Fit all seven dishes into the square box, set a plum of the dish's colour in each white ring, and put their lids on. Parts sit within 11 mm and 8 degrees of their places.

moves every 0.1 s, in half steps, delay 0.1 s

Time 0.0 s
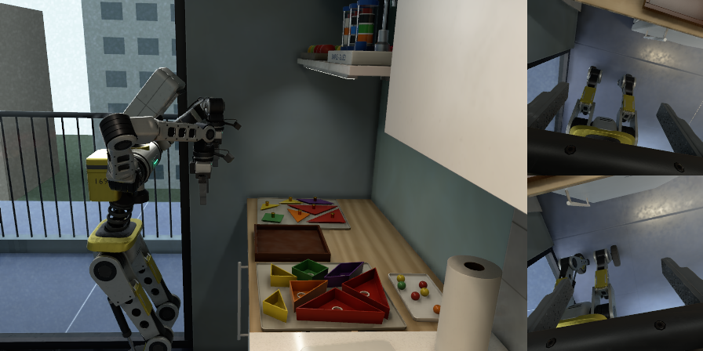C515 R452615593500600500507500400110e401552542 L454603664500600500507500400110e435559732

hold
B500500498
B500500492
B500500484
B500500476
R499500498 B500500469
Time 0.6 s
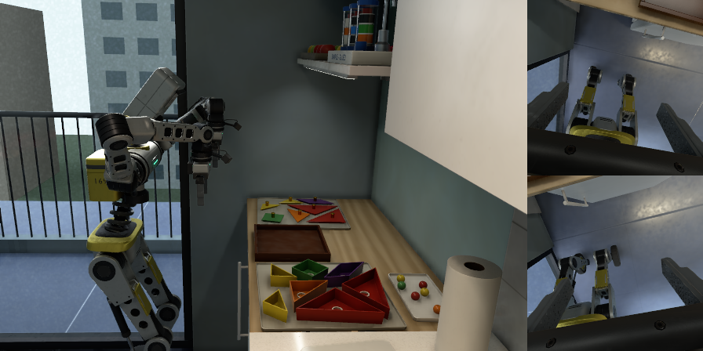C515 R450615590500600500503500400110e398552541 L454603661500600500503500400110e437559731

B500500462
B500500455
L501500497 B500500448
B500500442
B500500437
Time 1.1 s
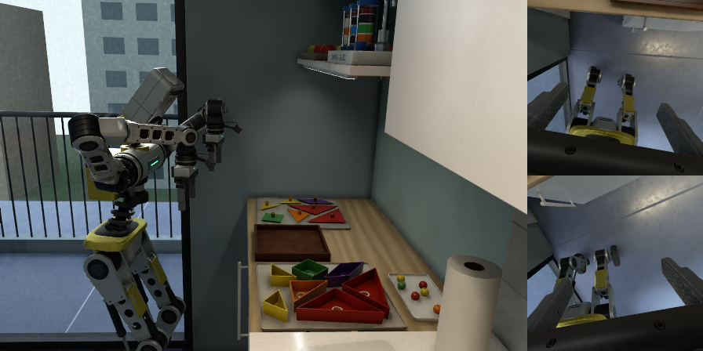C515 R438615577500600500487500401110e381552538 L455603646500600500487500401110e448559719

R499500498 B500500433
B500500428
B500500424
B500500422
B500500420
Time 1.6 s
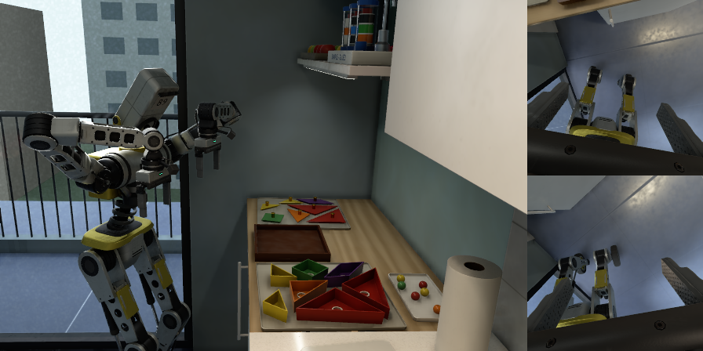C515 R416615561501600500460500408110e351552539 L450603623500600500460500408110e463559696

B500500418
B500500417
B500500418
B500500419
B500500421
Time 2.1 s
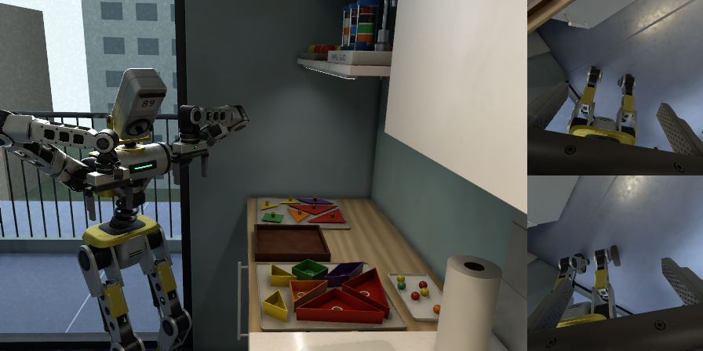C515 R386615551501600500434500425110e317552550 L438603600500600500434500425110e473559665

B500500423
B500500426
B500500429
B500500434
B500500439
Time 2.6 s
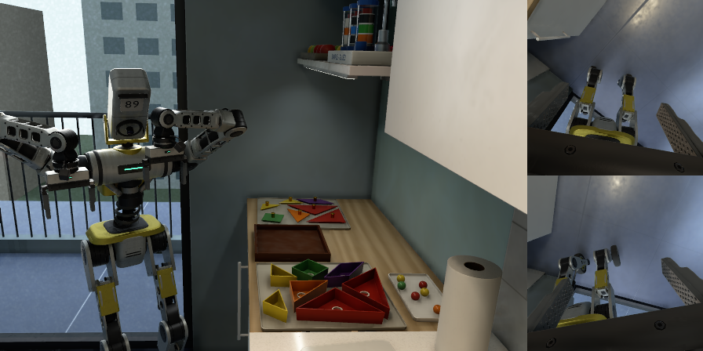C515 R357615551501600500415500447110e290552569 L420603582500600500415500447110e472559634

B500500445
B500500451
B500500458
R503500501 L501500502 B500500465
B500500472
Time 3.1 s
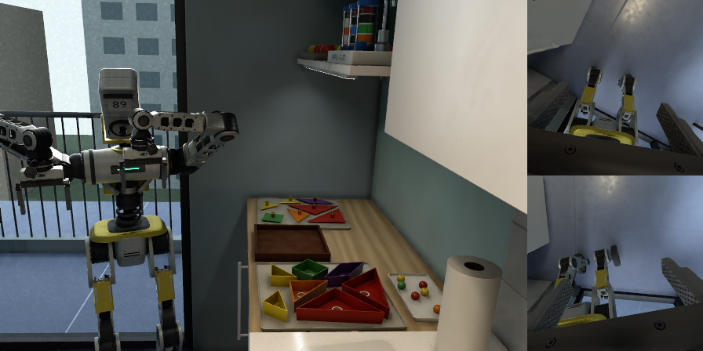C515 R338615555500600500407500464110e275552587 L406603574500600500407500464110e467559614

B500500480
B500500488
hold
hold
hold
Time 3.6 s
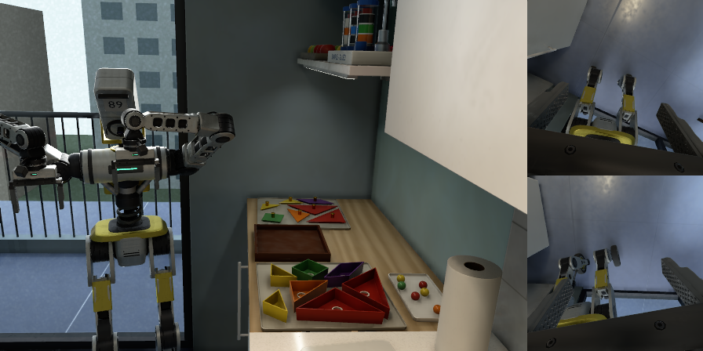C515 R333615557500600500405500469110e271552593 L402603572500600500405500469110e464559608

B502500499
B507500499
B515500500
B523500500
B530500500
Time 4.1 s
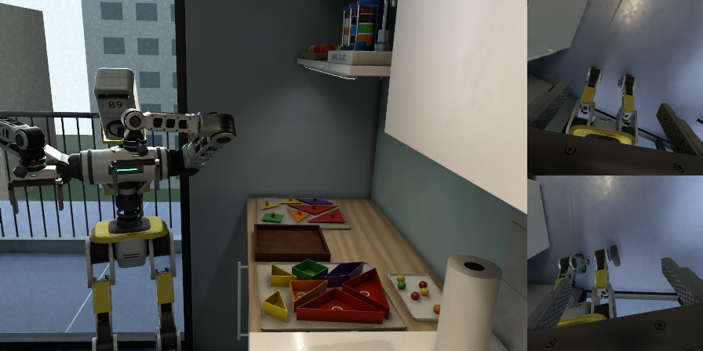C515 R334615553500600500405500469110e272552590 L404602568500600500405500469110e465559605

B537500500
B544500500
B550500500
B555500500
B559500500
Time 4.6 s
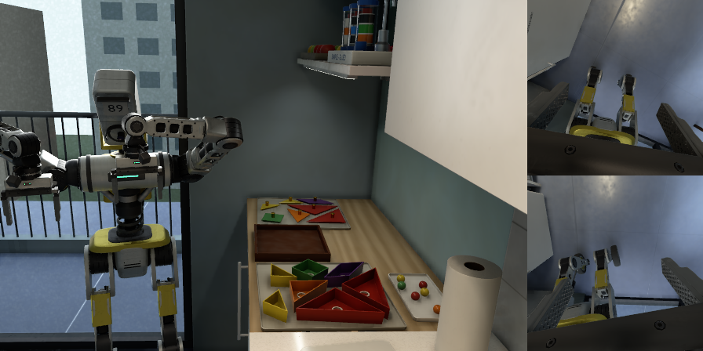C515 R342615531500600500405500469110e279552570 L411603546500600500405500469110e472559584

B563500500
B566500500
B569500500
B570500500
B571500500
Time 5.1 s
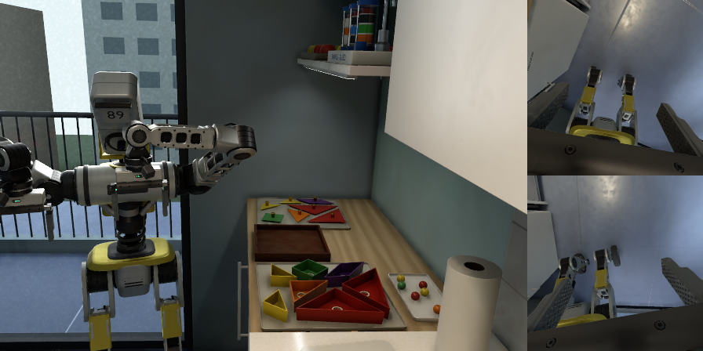C515 R353615496500600500405500469110e290552536 L422603512500600500405500469110e483559551

B570500499
B569500499
B567500500
B564500500
B560500500
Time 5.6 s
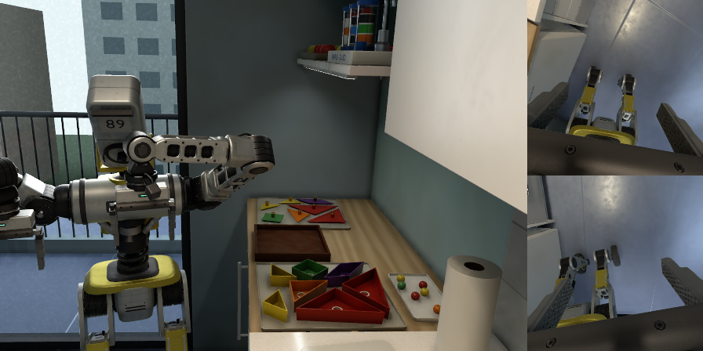C515 R365615460500600500405500469110e302552500 L434603475500600500405500469110e495559514

B556500500
B551500500
B545500500
B538500500
B531500500
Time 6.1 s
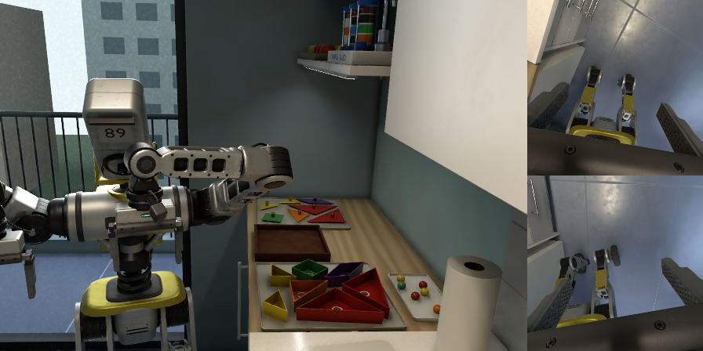C515 R373615433500600500405500469110e311552472 L443603448500600500405500469110e504559486

B524500500
B517500500
B510500500
B503500502
B500500509
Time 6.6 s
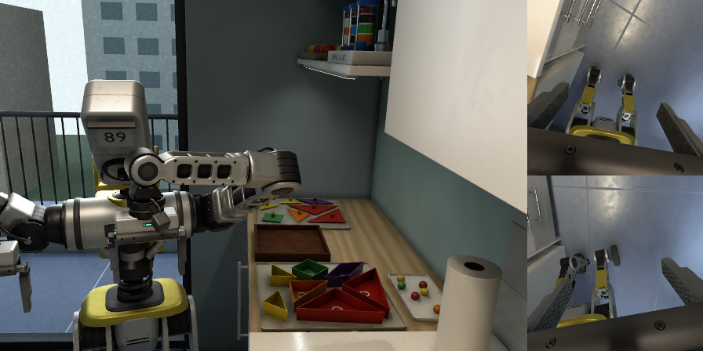C515 R377615423500600500405500469110e315552460 L446603439500600500405500469110e508559474

B499500519
R502500499 B500500530
B500500540
B501500550
L501500502 B501500558
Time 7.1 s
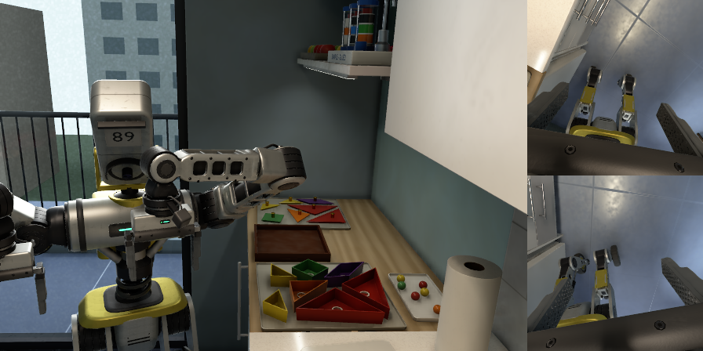C515 R387615420500600500409500459110e320552452 L454603443500600500409500459110e511559483

R503500501 B500500564
B500500570
L501500502 B500500574
B500500577
B500500578
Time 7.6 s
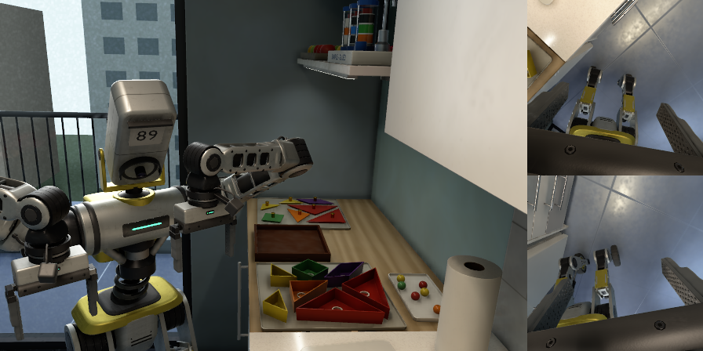C515 R413615417500600500423500437110e340552431 L472603456500600500423500437110e517559509

B500500578
B500500576
B500500572
B500500567
B500500562
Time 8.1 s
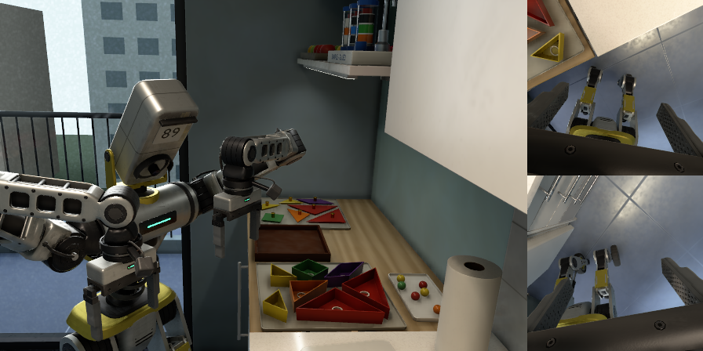C515 R442615421500600500444500417110e368551414 L487603476500600500444500417110e515559539

B500500554
B500500545
R499500498 B500500536
L499500498 B500500526
B500500515
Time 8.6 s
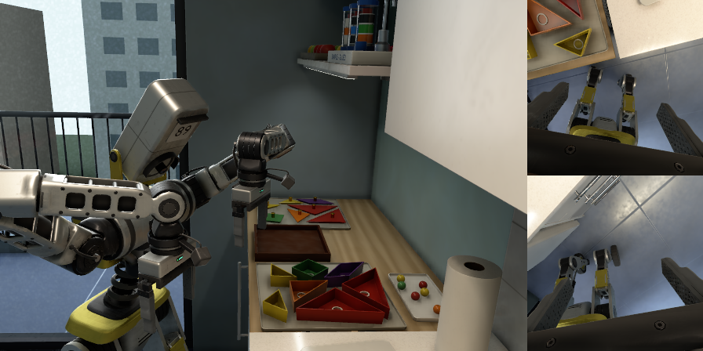C515 R459615428500600500460500409110e389552407 L493603490500600500459500409110e509559559

R497500499
L499500498
hold
hold
hold
L510518515500496500500
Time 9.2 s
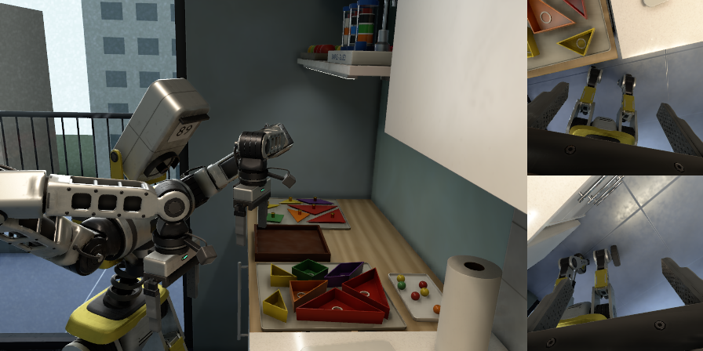C515 R460615429500600500461500408110e391552406 L494603491500600500461500408110e508559561

L523536530500492500500
L536554546498488501500
L543566558497484499460
L546570561497482499460
L546570561498482501460e506540570
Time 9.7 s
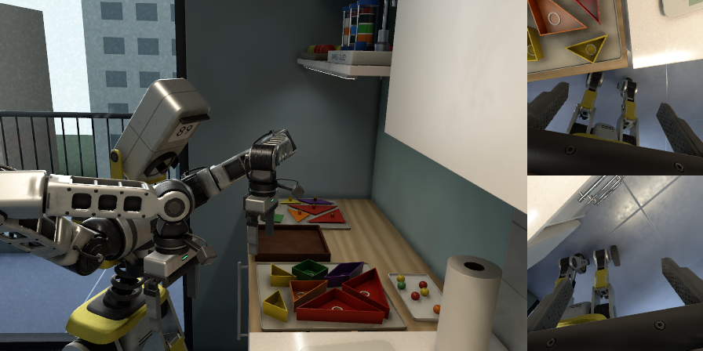C515 R460615429500600500461500408110e392552406 L501614500500600499469499405110e512566572

L546572561500484500500e501538569
L544570559499484498500
L544570559497484499460
L546570561498484501460
L545568564498482501466
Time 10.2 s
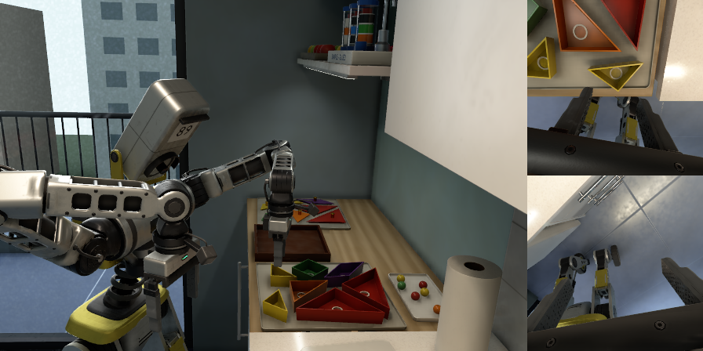C515 R460615429500600500461500408110e391552406 L513633517500600497485497401049e512578591

L547566563498482501500
L549562566499484498500
L549556566499484498500e475528548
L543544558500486500500e476518543
L534530544500490500500
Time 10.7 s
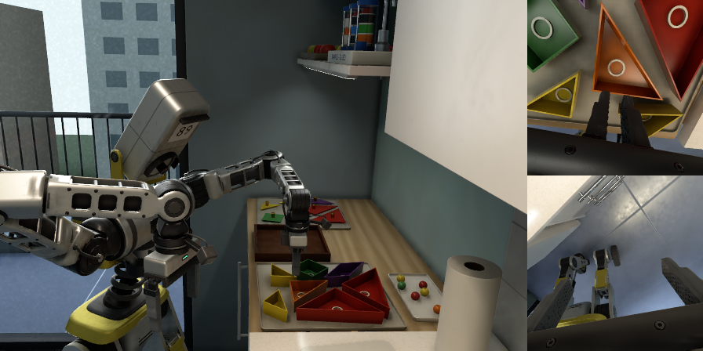C515 R460615429500600500461500408110e391552406 L526651535500600495501495400015e506589606

L519516526500494500500
hold
hold
hold
hold
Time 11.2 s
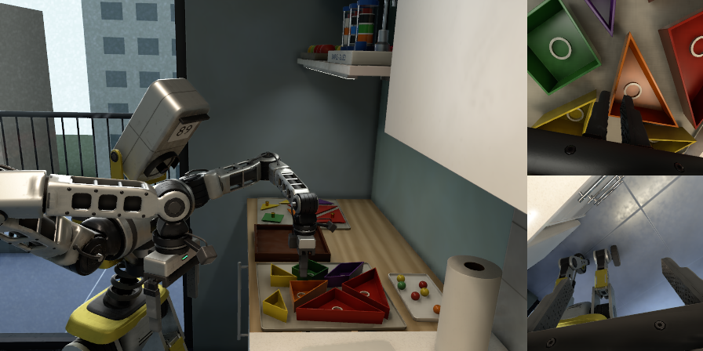C515 R460615429500600500461500408110e392552406 L531655541500600495506495400015e504591610

L499520498
L498540497500502500500
L499542498
L500530500
L500516500
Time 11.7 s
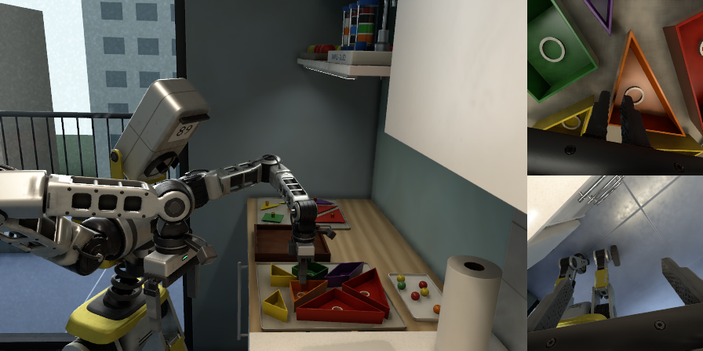C515 R460615429500600500461500408110e392552406 L530662540500600495505495400015e505593609

hold
hold
L500500500500500500485
hold
hold
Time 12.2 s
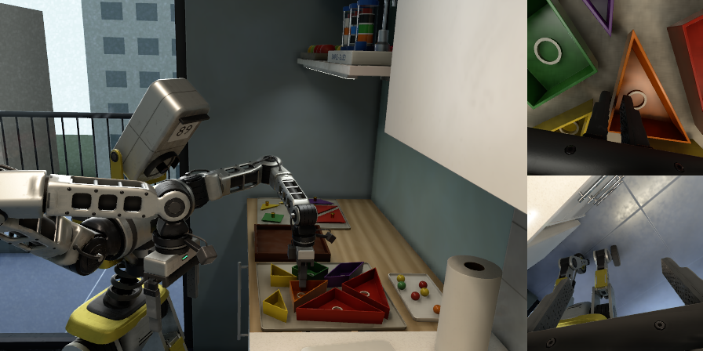C515 R460615429500600500461500408110e392552406 L530664540500600495505495400002e505594609

hold
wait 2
L500482500
L500462500
L500446500
L500438500500498500500
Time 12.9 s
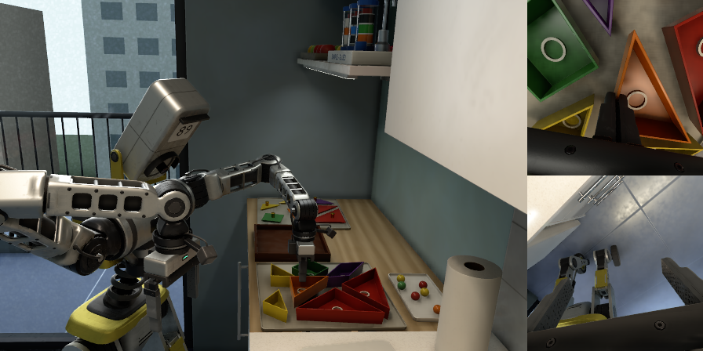C515 R460615429500600500461500408110e392552406 L530658541500600495505495400002e505593610

L501450502500484500500
L502468506501470502500e495484503
L503480512499464503500
L506482516499462503500
L506486520501462502500
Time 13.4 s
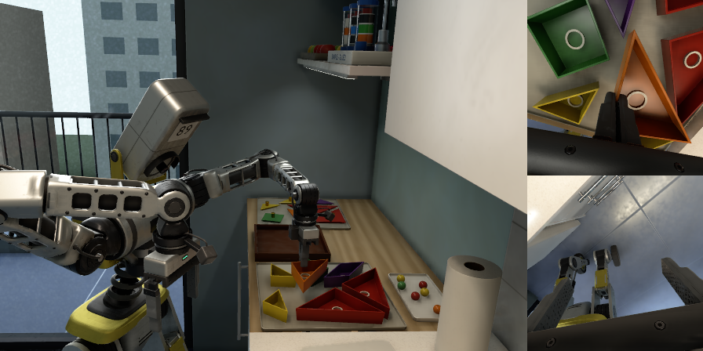C515 R460615429500600500461500408110e392552406 L531648542500600495527495404002e503589611

L507488522501464502500
L508492523501464502500
L508494523501462502500
L508496523501462502500
L506496523503464501500
